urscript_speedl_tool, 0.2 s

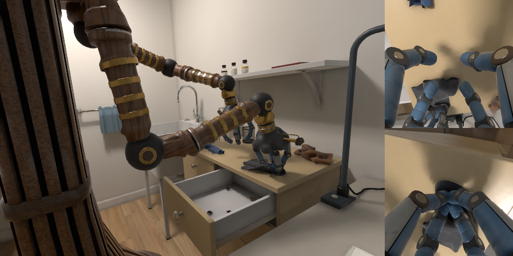R 317 317 735, 30 93 23, -95 27 16, 4, tips 0 -11 180, 10 -1 180, -2 13 181, -11 2 183. L 218 248 956, 18 98 -2, 27 -3 96, 60, tips 0 39 179, 40 0 179, 0 -40 179, -40 0 179. Base. Camera 494, -1 18 98, 100 7 0

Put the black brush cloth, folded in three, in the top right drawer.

speedl(in_tool([0.000, 0.000, 0.000, 0.00, 0.00, 0.00]), a=5) # right
rq_move(240) # right
set_thumb([0.000, -0.106, 0.032]) # right
set_index([0.124, -0.002, 0.040]) # right
set_middle([0.001, 0.125, 0.043]) # right
set_ring([-0.157, 0.000, 0.054]) # right
speedl(in_tool([0.000, 0.000, 0.000, 0.00, 0.00, 0.00]), a=5) # left
rq_move(177) # left
set_thumb([0.000, 0.000, 0.000]) # left
set_index([0.000, 0.000, 0.000]) # left
set_middle([0.000, 0.000, 0.000]) # left
set_ring([0.000, 0.000, 0.000]) # left
set_base([0.000, 0.000, 0.00])
